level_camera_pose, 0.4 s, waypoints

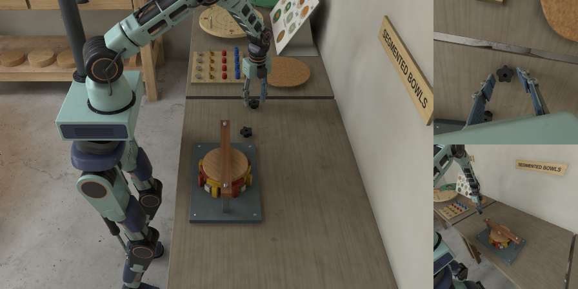R 146 999 1308, 0 100 0, 91 -1 41, 60. Base. Camera 1042, 0 69 72, 100 0 0
R537750577500600500591499541060 B500500500

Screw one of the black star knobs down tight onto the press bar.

R537753577501600500591499541060
